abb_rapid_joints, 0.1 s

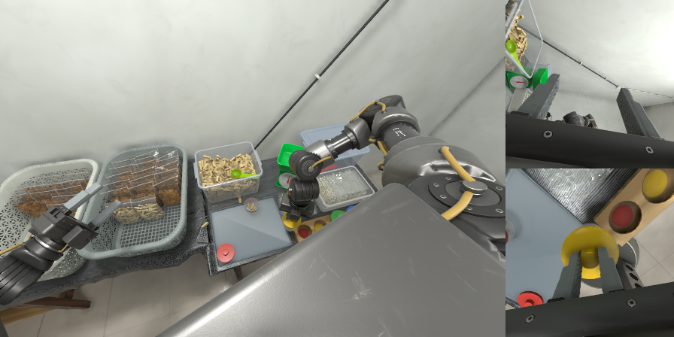R joints 66 53 -113 125 -61 -35 25, 301 -323 141, 0 0 -100, -75 -66 0, 22. L joints 10 21 10 115 -66 3 134, 512 166 411, 50 -86 0, 0 0 100, 75. Torso joints 899. Base. Head -30 52. Camera 115 -38 838, 53 -31 -79, -50 -87 0
T_ROB_R: MoveAbsJ [66.3,52.7,-113.1,125.0,-61.0,-34.7,24.5], vmax, fine, tool0;
T_ROB_R: g_MoveTo 22.1;
T_ROB_L: MoveAbsJ [10.5,21.2,9.7,115.5,-65.7,3.2,133.5], vmax, fine, tool0;
T_ROB_L: g_MoveTo 74.6;
Set_torso [899.2];
Set_base [0.0,0.0,0.0];
Set_head [-30.1,51.9];

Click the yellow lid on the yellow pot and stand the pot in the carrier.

T_ROB_R: MoveAbsJ [62.6,62.8,-113.4,126.5,-54.8,-36.6,9.8], vmax, fine, tool0;
T_ROB_R: g_MoveTo 0.1;
T_ROB_L: MoveAbsJ [10.5,21.1,9.7,115.5,-65.7,3.2,133.5], vmax, fine, tool0;
Set_base [0.0,-0.1,0.0];
